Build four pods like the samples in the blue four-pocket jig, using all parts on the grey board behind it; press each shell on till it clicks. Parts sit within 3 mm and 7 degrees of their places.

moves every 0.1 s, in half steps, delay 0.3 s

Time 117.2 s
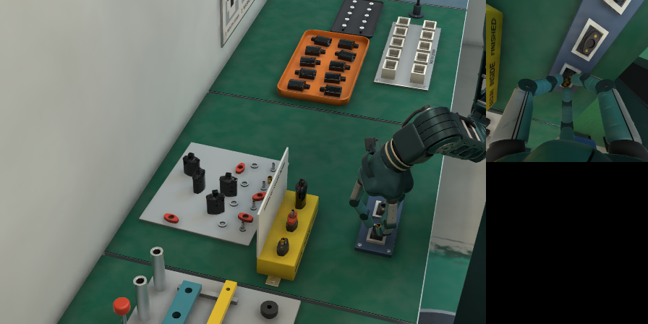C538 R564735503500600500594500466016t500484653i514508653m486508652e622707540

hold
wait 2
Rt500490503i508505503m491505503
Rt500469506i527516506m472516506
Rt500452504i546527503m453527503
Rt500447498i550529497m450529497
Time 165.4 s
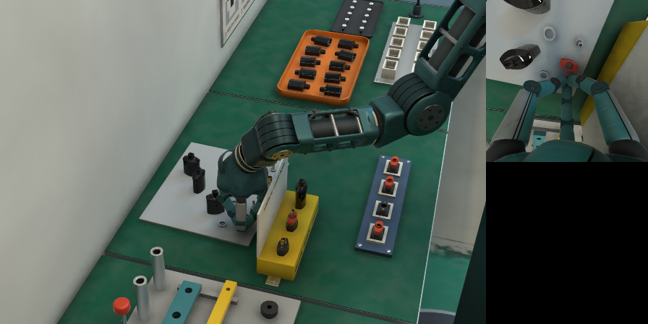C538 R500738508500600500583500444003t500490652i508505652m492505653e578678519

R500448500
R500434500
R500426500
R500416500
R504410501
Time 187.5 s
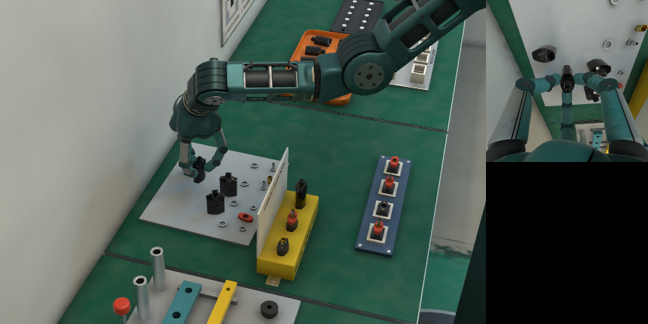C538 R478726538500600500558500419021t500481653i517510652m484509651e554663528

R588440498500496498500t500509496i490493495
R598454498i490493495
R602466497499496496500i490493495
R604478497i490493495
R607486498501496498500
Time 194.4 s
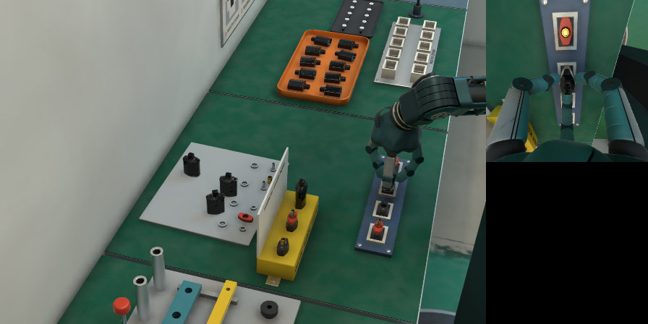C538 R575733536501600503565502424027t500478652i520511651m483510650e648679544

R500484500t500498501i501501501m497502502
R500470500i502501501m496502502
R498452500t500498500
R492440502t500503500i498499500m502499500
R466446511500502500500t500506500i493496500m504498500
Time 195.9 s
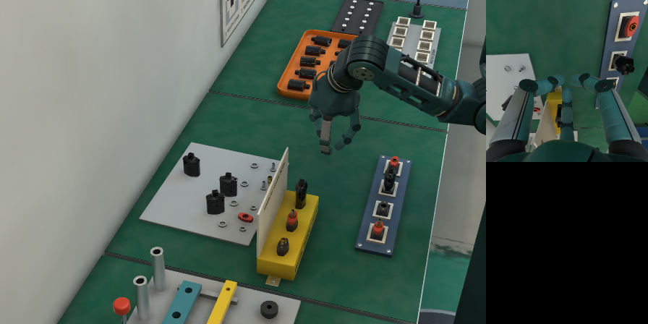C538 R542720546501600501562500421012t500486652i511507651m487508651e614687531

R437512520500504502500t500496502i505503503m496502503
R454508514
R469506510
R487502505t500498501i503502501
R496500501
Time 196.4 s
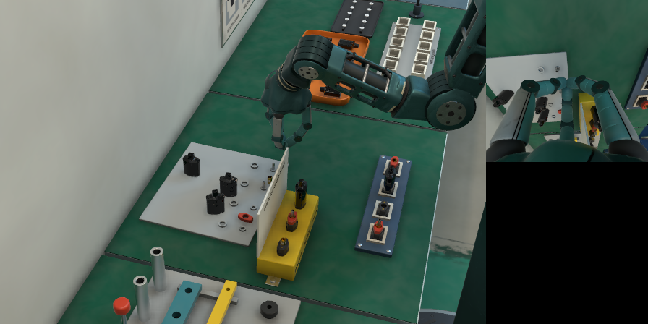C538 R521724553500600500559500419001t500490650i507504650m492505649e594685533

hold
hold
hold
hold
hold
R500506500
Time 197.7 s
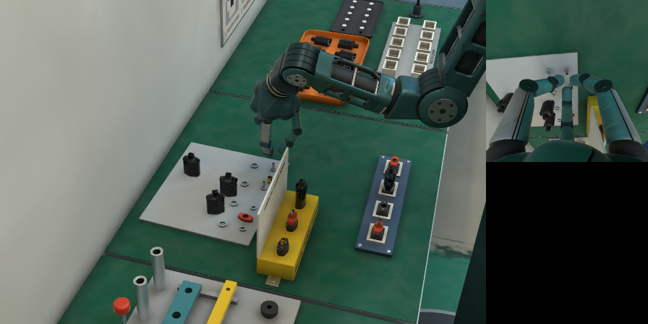C538 R517730554500600500558500419012t500486652i512507652m487507652e592684533

R500522502
R500516500
hold
hold
hold
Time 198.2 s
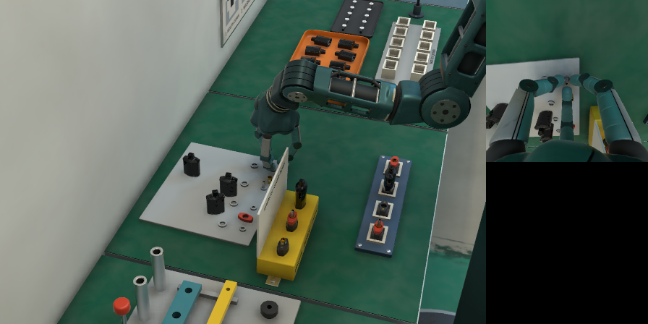C538 R517737554500600500558500419012t500486652i512507652m487507652e593685533

Rt500504500i496498500m504498500
hold
Rt500505500i496498500m505497500
Rt500505500i495497500m505497500
Rt500505500m505497500
Rt500502499i497498498m504498498
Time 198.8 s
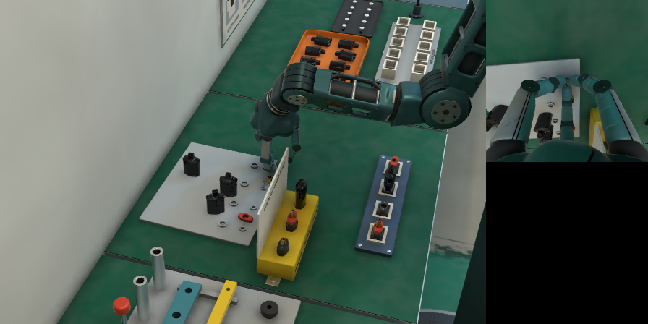C538 R517738554500600500558500419006t500489652i510506653m490506653e593685533

Ri497498497m504498497
hold
hold
Rm503498498
hold
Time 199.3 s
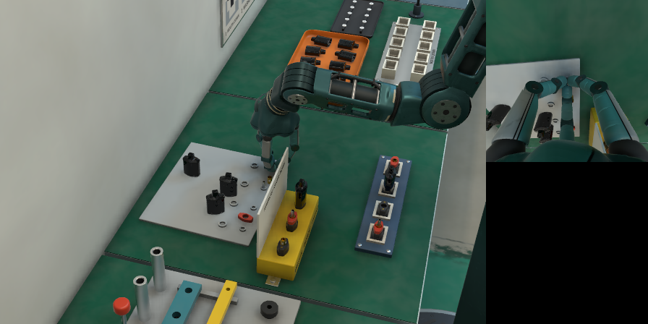C538 R517738554500600500558500419003t500490653i509505653m492505653e593685533

R500492500
R502476501500502500500
R518462500500508500500
R545456499500516498500
R572460499500524498500
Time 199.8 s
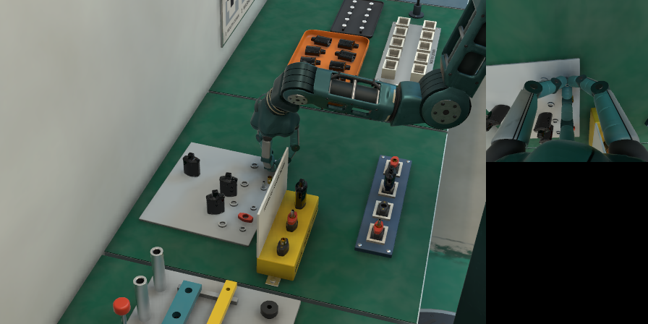C538 R517738554500600500558500419003t500490653i509505652m492505653e593685533

R593466499500532500500
R607472498500538500500
R611478499500540498500
R611486499500540498500
R609490499500540498500
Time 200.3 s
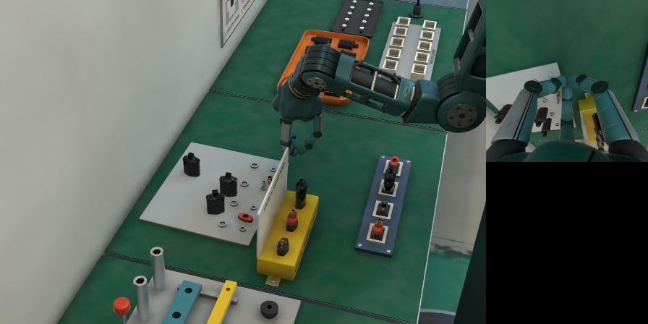C538 R531727554499600500544500410003t500490653i509505652m492505653e602687532

R609496498500538498500
R611502497500538498500
R603510499500536498500
R589518500500532498500
R564524500500524498500
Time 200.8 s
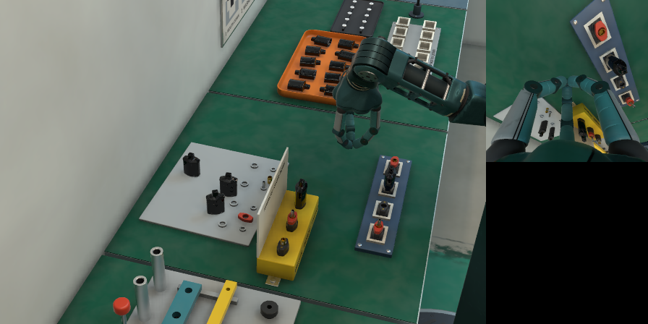C538 R560723554499600500509500400003t500490653i509505652m492505653e624687530

R537528499500514498500
R514522499
R504510499
hold
Rt500502498i498498499
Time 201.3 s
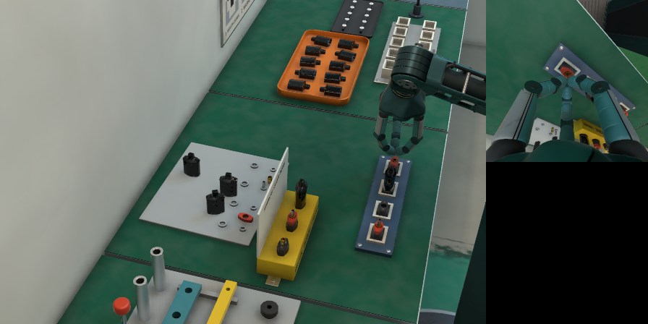C538 R580728553500600500484500401003t500490653i509505652m492505653e642683527

R500500500
hold
hold
hold
R500502502
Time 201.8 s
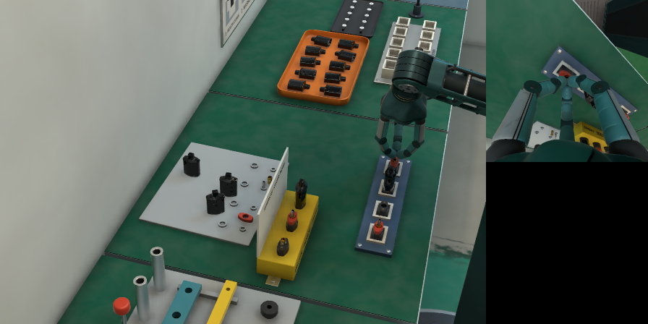C538 R581730553500600500484500401003t500490652i509505652m492505653e642682527

R500504502
R500508500
R500510500502500500500
R500508500
R500508500
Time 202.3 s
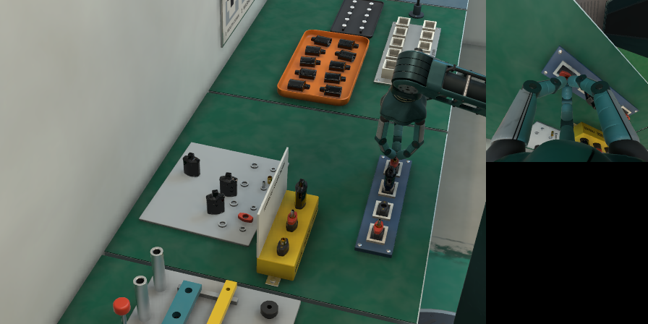C538 R581730554500600500484500401003t500490652i509505652m492505653e642682527

hold
hold
hold
Rt500501500i499499499m501499499
Rt500501500i499500500m501500500
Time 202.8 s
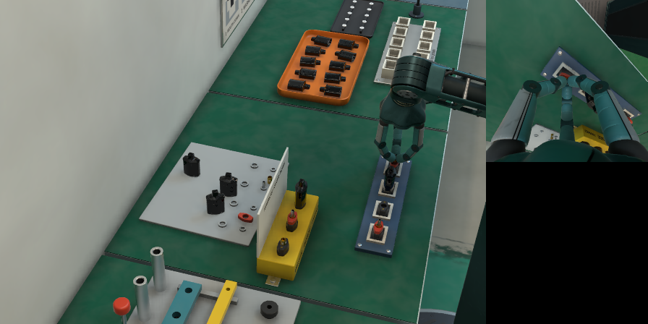C538 R581732554500600500484501401003t500490652i509505652m492505653e642682527

Rt500499500i501501500m499500500
Rt500498500i502501500m499501500
Rt500497500i502501500m498501500
Rt500497500i503502500m497502500
Rt500497500i503502500m496502500
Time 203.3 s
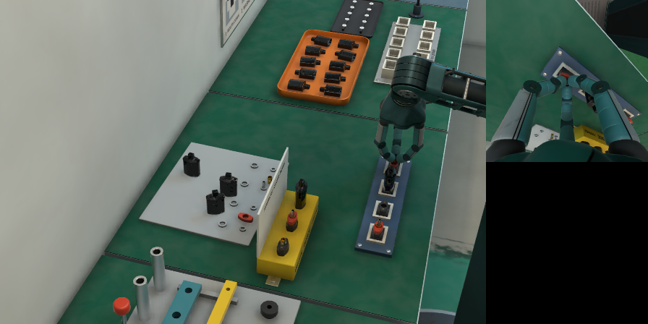C538 R581732554500600500484500401005t500490652i509505653m491505653e642682527

hold
Rt500498500
hold
hold
hold
R498484500
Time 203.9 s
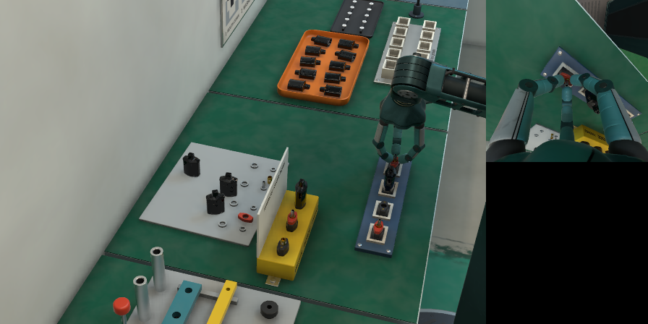C538 R581732554500600500484500401014t500485652i513508653m487508653e642682527

R494470501t500497501i503502500m498501500
R471464501500490500500t500492501i507504500m493504500
R444468500500480500500t500492500
R418476500500472500500
R403484500500466500500
R395488500500464500500
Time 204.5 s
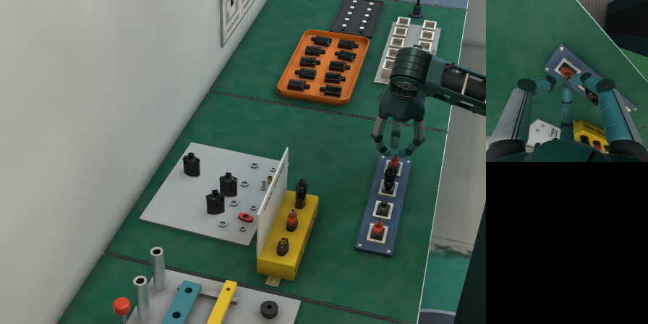C538 R578727554500600500486500401019t500482653i516509652m485509653e640683528

R394492498498464500500
R394496498498464500500
R395496500500464502500
R395498500500462502500
R395500500500462502500
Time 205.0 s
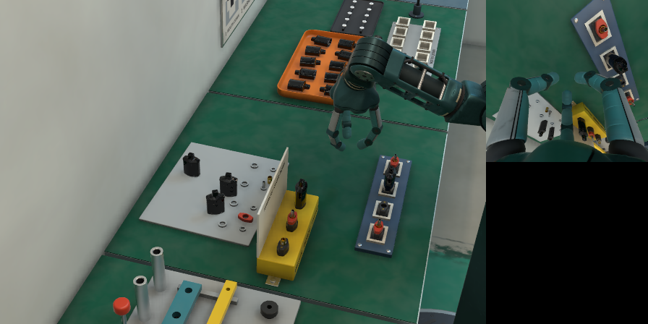C538 R550723553501600500520500402030t500476652i520512653m480512653e613687531

R395500500500464502500
R395500500499464502500
R397502499499464502500
R395502500500464502500
R395504500500464502500
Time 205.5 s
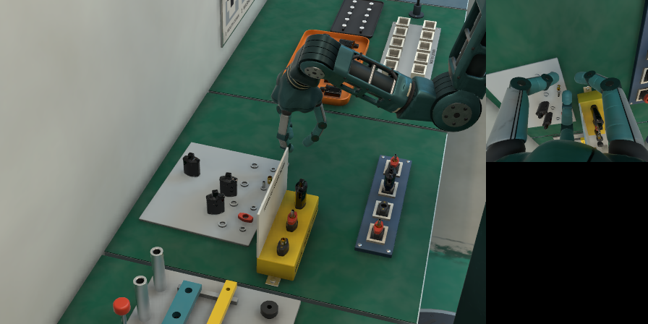C538 R525722553501600500549500413030t500476652i520512653m480512653e595685533

R395504500499464502500
R397504499499464502500
R399504501499464502500
R411504500500468502500
R426504500500474502500
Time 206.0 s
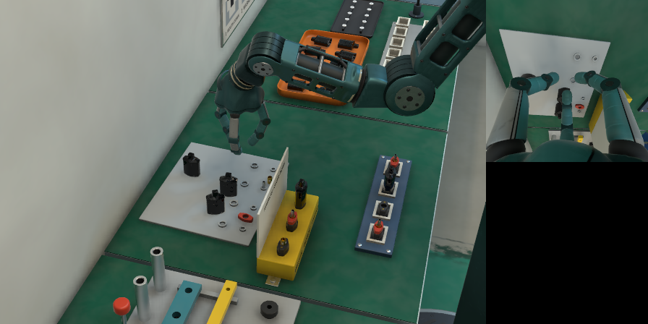C538 R496723553501600500575499434030t500476652i520512653m480512653e574677535

R446504499499482502500
R465502501499488502500
R484502502
hold
R500502500500500502500
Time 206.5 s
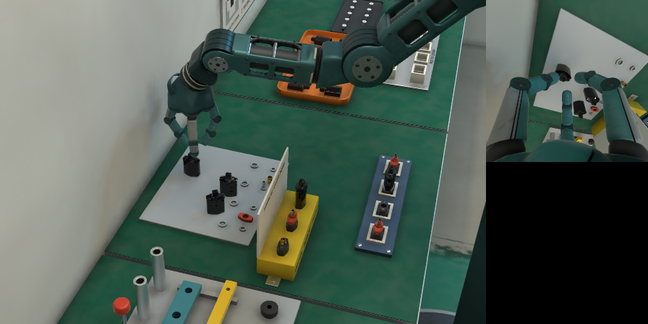C538 R474724553501600500590499456030t500476652i520512653m480512653e555664538

hold
hold
hold
hold
R500506500
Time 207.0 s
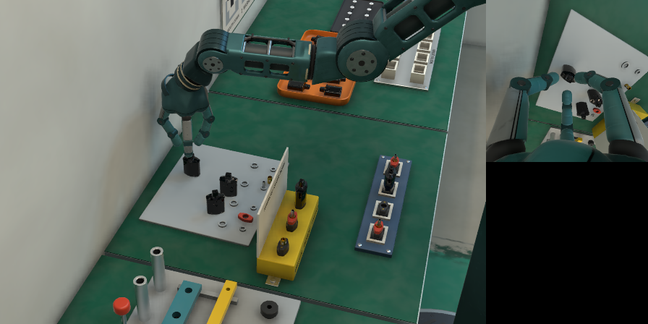C538 R472724553500600500591500458030t500476652i520512653m480512653e554662538

R500514500
R500522498
R500530498
R500532498
R500530500
R500524500
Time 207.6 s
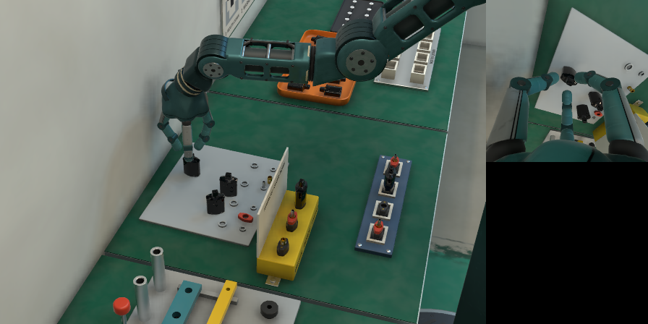C538 R472729553500600500591500458030t500476652i520512653m480512653e553662538

R500516500
hold
hold
hold
Rt500502501i497498500m503498500
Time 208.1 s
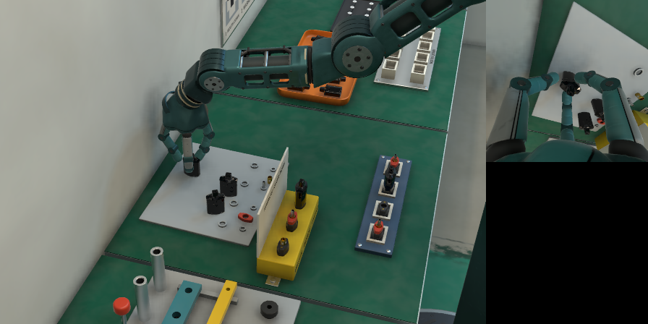C538 R472734553500600500591500458030t500476652i520512653m480512653e552660538

Rt500504501i495497500m505497500
Rt500505500
Rt500506500i498499500m506497500
Rt500506499i500500499m501499499
Rt500503500
R500502502t500503498i493496497m507496496
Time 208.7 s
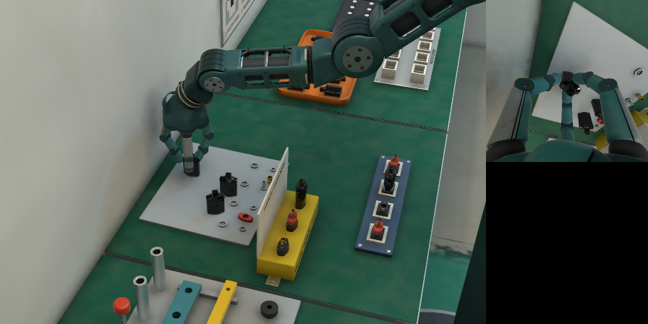C538 R472734553500600500591500458024t500480653i518510653m482510654e552660538

Rt500505497i488493495m512493495
Rt500507496i485492493m515492493
Rm514493494
hold
Ri487493494m513493494
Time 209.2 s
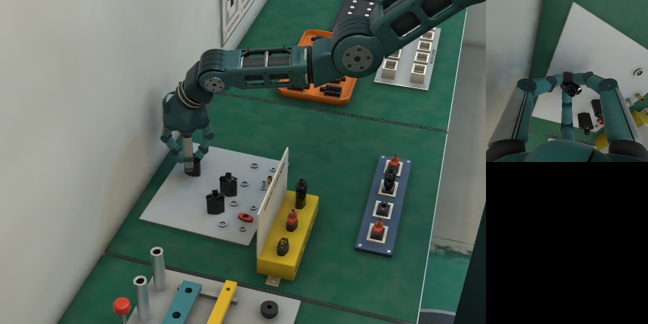C538 R472734553500600500591500458020t500484652i517510652m484509653e552660538

Ri487493494
Ri487493494m513494493
Ri487493494m513494493
Ri487494494m513494493
R500490500t500505498i489495495m512495495e502494500
R502474500t500503498i490496496m510496496e502478500
R502458500i490496496m510496496e502462500
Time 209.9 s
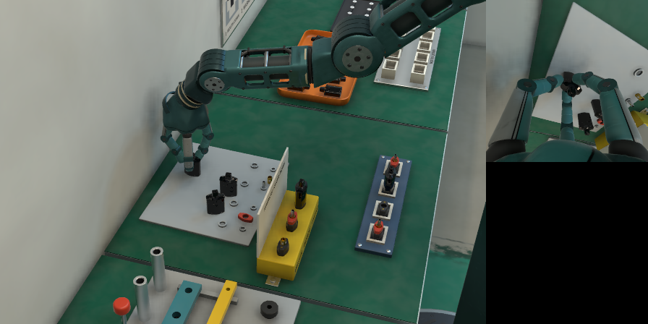C538 R472734553500600500591500458019t500484652i517510652m484509653e552660538

R502448500i489495496m511496496e502456500
R500444500t500504499i489495496m511496496e502456500
R500450500i489495495m511496495e500456500
R500460500i489495495m511496495e498454500
R500472500i489495495m511496495e496454501
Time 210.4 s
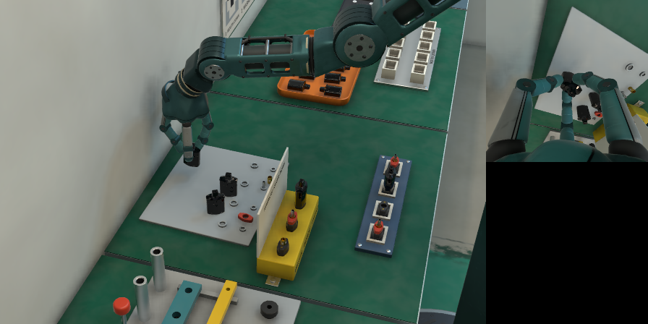C538 R472725553500600500591500458020t500484651i517510653m484509653e552651538

Ri489495495m511496495
Ri489495495m511496495
Ri489495495m511496495
Ri489495495m511496495
Ri488495495m512496495
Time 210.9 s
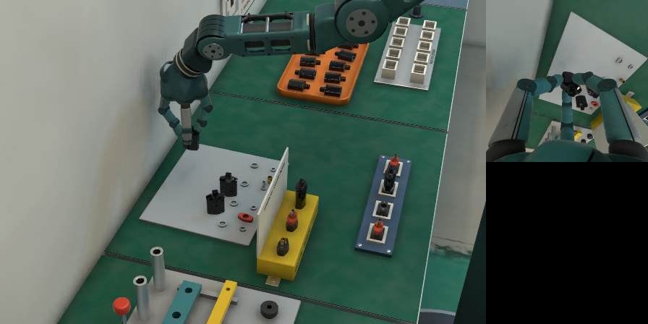C538 R472717553500600500591500458019t500484652i517510653m484509653e552643538

R504498499i488495495m512497495
R516498500500506500500i488495495m512497495
R531498500500512500500t500503499i488495495m512497495
R552498501500520500500i488495495m512497495
R569496503500526500500i488495495m512497495
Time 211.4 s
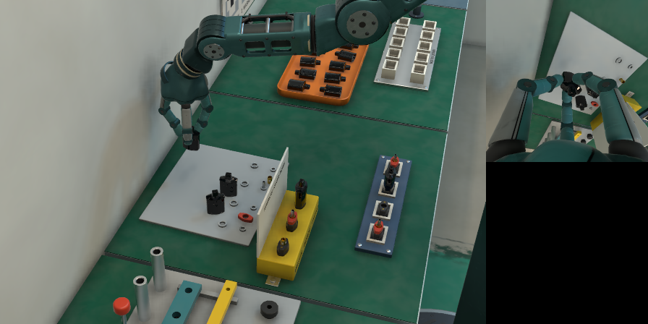C538 R473717553500600500591500458019t500484652i517510653m484509653e552644538

R583496502500532500500t500504498i487495494m513496494
R591496502500536498500t500505497i486494493m514496493
R596498503500538498500t500506497i485494493m515495493
R596498503500538498500i486495493m515496493
R598498502500538498500i486495494m515496494
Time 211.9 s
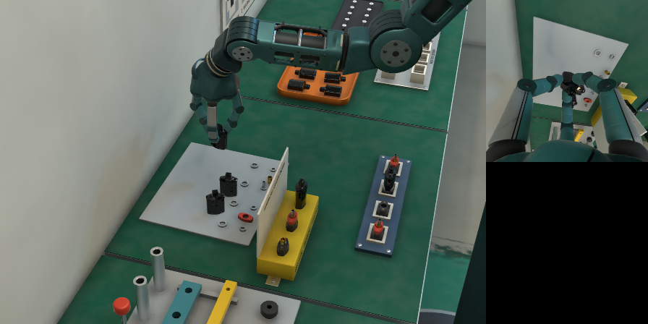C538 R489716553499600500579501438019t500484652i517510653m484509653e567656536

R598498502500538498500i486495494m515496494
R596500503500538498500i486495494m515496494
R596500503500538498500i486495493m515496493
R596500503500538498500t500505498i486495493m515496493
R596500503500538498500i486495493m515496493
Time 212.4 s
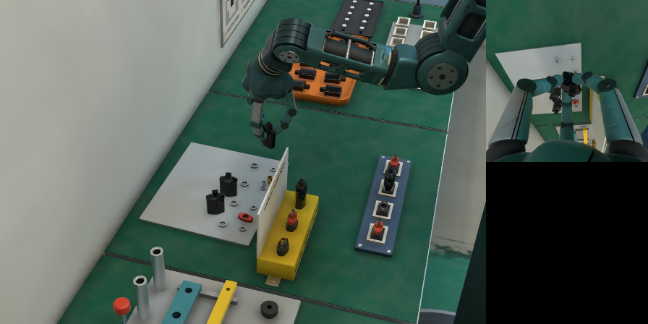C538 R518715554499600499550500413019t500484652i517510653m484509653e592667533

R596502503500538498500i486495493m515496493
R596502503500538498500i486495493m515496493
R596504503500538498500i486495493m515496493
R596504503500538498500i485495493m515496493
R596506503500538498500i485495494m515496493
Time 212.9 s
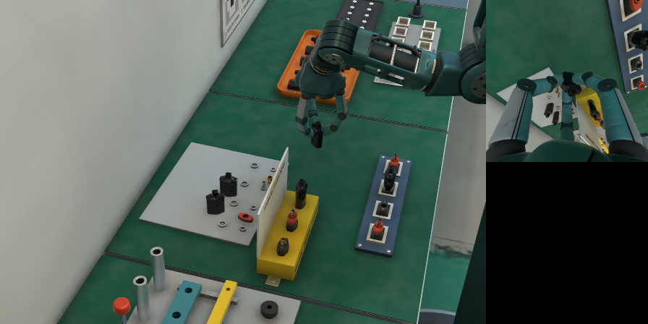C538 R543715555499600499517500401019t500484652i517510652m484509653e611670531

R596508503500538498500i485495494m515496493
R596512503500538498500i485495493m515496493
R591516502500536500500t500502499i489497495m511498495
R577526501500530500500i489497495m511497495
R556534502500522498500i489497495m511497495
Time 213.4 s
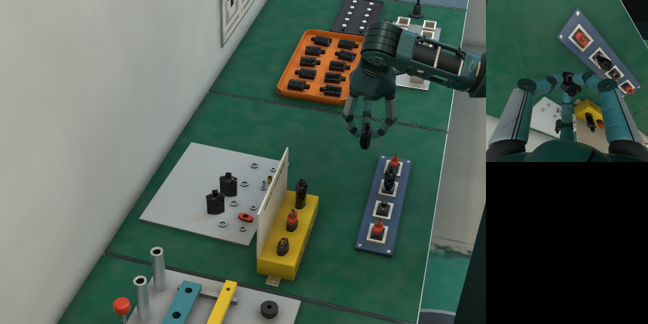C538 R566717555499600499485499401019t500484652i517510653m484509653e627669529

R529536501500512498500i487496495m512497495
R508532500i487496495m512497495
R498520500i487496495m512497495
Ri488497495m512497495
Ri488497495m512497495
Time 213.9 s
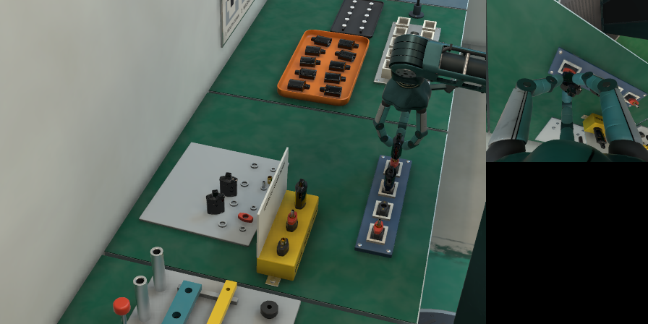C538 R581725556498600499465499406020t500484652i517510653m484509653e640666525

Ri488497495m512497495
Ri487497494m512497495
Ri487496494m512497495
Ri488497495m512497495
Ri488497495m511497495
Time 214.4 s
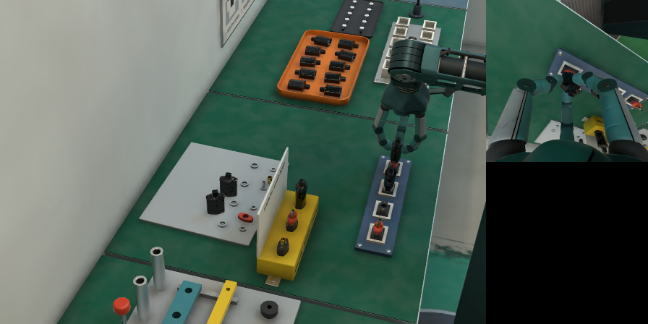C538 R581726556499600499465499406020t500484652i517510653m484509653e640666525

Ri488497495m511497495
Ri488497495m512497495
Ri488497495m512497495
R500500498i488497495m512497495
R500502498500500498500i488497495m512497495
R500506500i488497495m512497495
R500510500i488497495m512497495
R500510500i488497495m512497495
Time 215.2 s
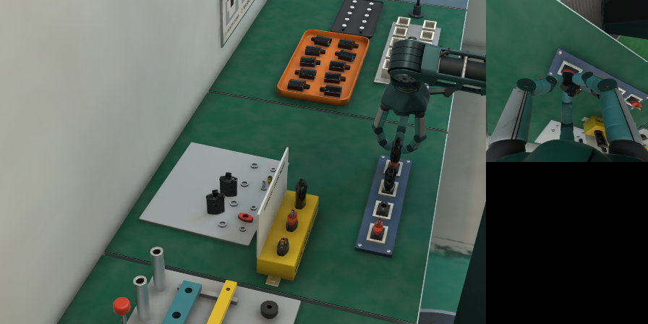C538 R581726555499600499465499406020t500484652i517510652m484509653e640666525

R500510500i488497495m512497495
R500510500i488497495m512497495
R500510500i488497495m512497495
R500508500i488497495m512497495
R500510500i488497495m512497495
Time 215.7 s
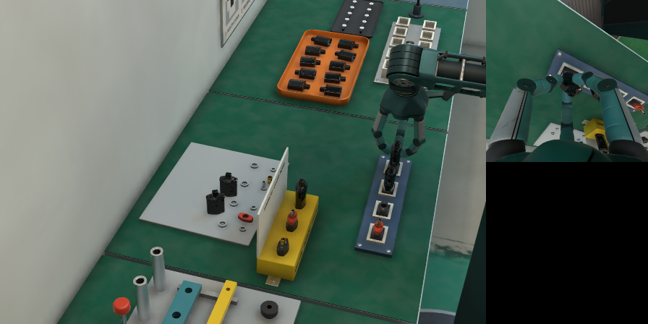C538 R581729555500600499465499406020t500484652i517510652m484509653e639666526

R500510500i488497495m512497495
R500508500i488497495m512497495
Ri488497495m512497495
R500502500i488497495m512497495
Ri488497495m512497495
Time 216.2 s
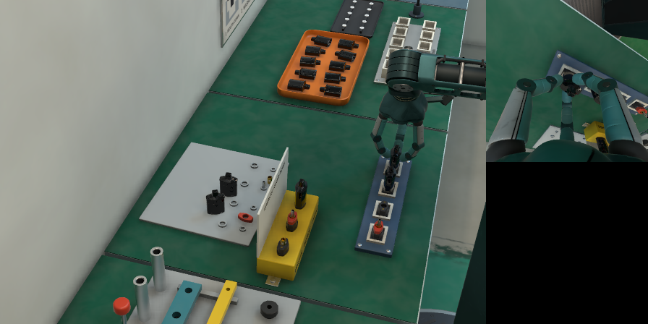C538 R581732555500600499465499406020t500484652i517510652m484509653e639666526

Ri488497495m512497495
Rt500504499i484495493m515496494
R500504500t500510496i479492489m521493490
R500508500t500512494i477491487m523491487
R500510500t500512494i475490486m524491487
R500512500t500514493i473489484m527490484
R500514500t500515492i471488482m529488482
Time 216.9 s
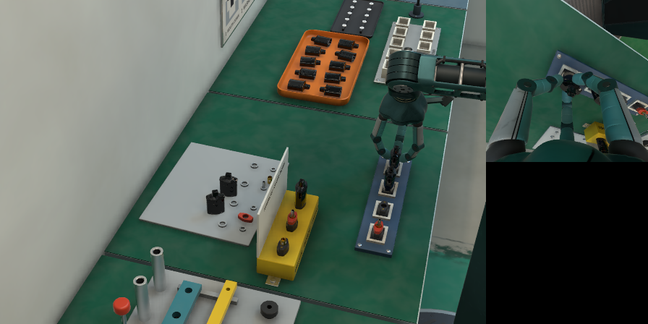C538 R581732555500600499465499406019t500484652i516509652m484509653e639666526

R501516498t500516491i470487481m530488481
R501516498i471488482m529488482
Rt500518490i473485483
hold
hold
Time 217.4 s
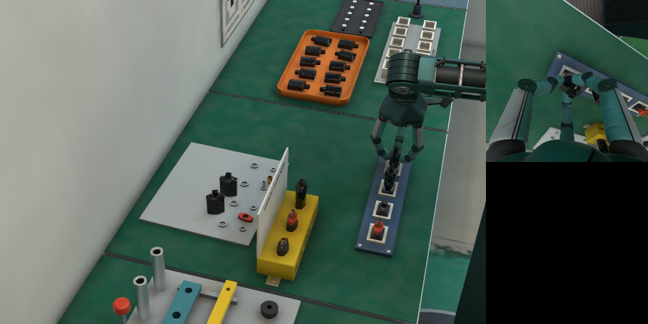C538 R581733556499600499465499406017t500486651i516509651m485509652e639666526

R501506498t500512494i481489490m520489489
R501502498t500504499i494496498m506496498
R500502500t500499500i501500500m499500500
Rt500499500
Rt500498499i501501499m499501499
Rt500498499i501501499m499501499
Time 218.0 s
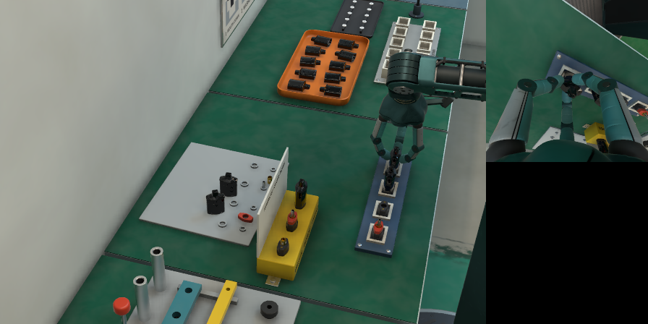C538 R581732555499600499465499406019t500485651i517510652m484509653e639666526

Rt500493500i505503500m495503500
Rt500493501i506503500m495503500
Rt500494502i504502501
Rt500496501i501500500
R500498500i499500501
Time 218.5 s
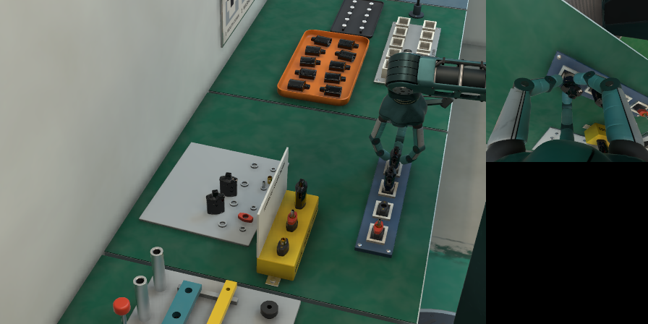C538 R581733555500600499465499406025t500482651i519511652m481511652e639666526

R500490500e500490500
R500478500e500476500
R500472500e500470500
R500478500e500476500
hold
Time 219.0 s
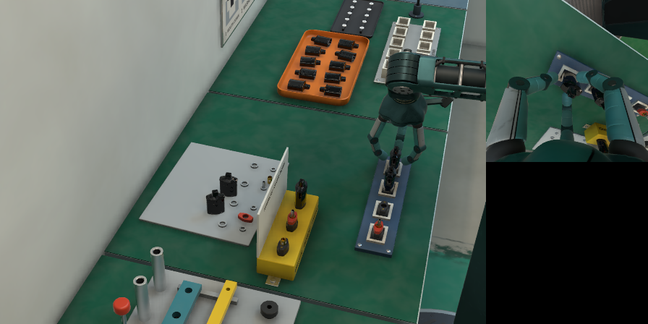C538 R581732555500600499465499406035t500475652i523513653m477513652e639666526

hold
hold
hold
R502484500
R498470500
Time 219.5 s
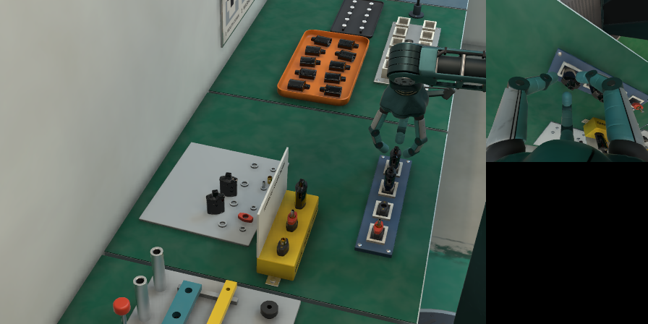C538 R581728555500600499465499406035t500474652i522513653m477513652e639661526

R484458508500502500500
R461454518t500502501i497498500m502499501
R436458524500502500500t500507501i495497500m506496501
R414466528t500510500m509495500
R403474524500502500500t500506500i495497500m505497500
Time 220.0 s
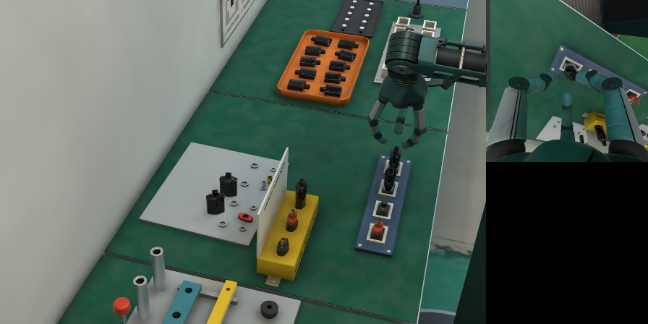C538 R577720557499600499464499407035t500475652i522513653m477513652e636662526

R400478519500504500500t500504500i495497500m505497500
R399482507t500505498i493496497m506496497
R398484495502502500500t500502500i498499500m502499500
R399488482502502500500i499500500
R400490471500504500500m499501501
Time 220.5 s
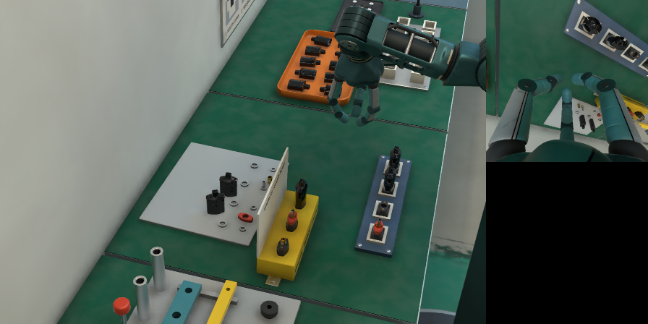C538 R555713563499600499462499407018t500484653i515509653m485509653e615665531

R405492460t500499500
R410494453500502500500
R418498446500502500500
R430504443
R450516455499502502500
